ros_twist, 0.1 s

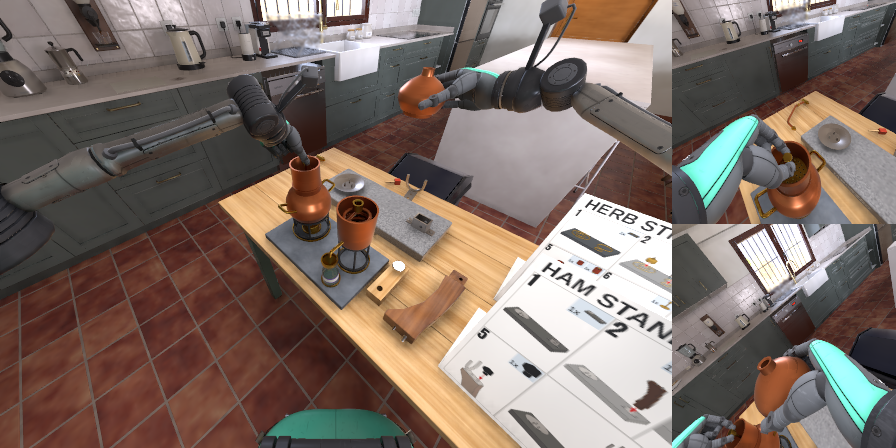R 675 -185 1141, 17 93 -34, 99 -17 2, 95, tips 15 -10 123, 20 102 125, 3 97 127, -12 97 122, -28 97 106. L 646 80 1012, 23 -41 -88, -88 -47 -2, 4, tips 15 -33 124, 16 -59 126, 7 -45 63, -10 -43 56, -22 -42 51. Base. Head 0 38. Camera 144 0 1291, 70 0 -71, 0 -100 0

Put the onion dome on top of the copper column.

right_twist: {linear: {x: 0.000, y: 0.000, z: 0.000}, angular: {x: 0.00, y: 0.00, z: 0.00}}
right_gripper: {position: 0.080}
right_thumb: {thumb_x: 0.000, thumb_y: 0.000, thumb_z: 0.000}
right_index: {index_x: 0.000, index_y: 0.000, index_z: 0.000}
right_middle: {middle_x: 0.000, middle_y: 0.000, middle_z: 0.000}
right_ring: {ring_x: 0.000, ring_y: 0.000, ring_z: 0.000}
right_little: {little_x: 0.000, little_y: 0.000, little_z: 0.000}
left_twist: {linear: {x: 0.008, y: 0.000, z: -0.020}, angular: {x: 0.00, y: 0.00, z: 0.00}}
left_gripper: {position: 0.000}
left_thumb: {thumb_x: 0.000, thumb_y: 0.000, thumb_z: 0.000}
left_index: {index_x: 0.000, index_y: 0.000, index_z: 0.000}
left_middle: {middle_x: 0.000, middle_y: 0.000, middle_z: 0.000}
left_ring: {ring_x: 0.000, ring_y: 0.000, ring_z: 0.000}
left_little: {little_x: 0.000, little_y: 0.000, little_z: 0.000}
cmd_vel: {linear: {x: 0.000, y: 0.000}, angular: {z: 0.00}}
head: {pan: 0.00, tilt: 0.00}
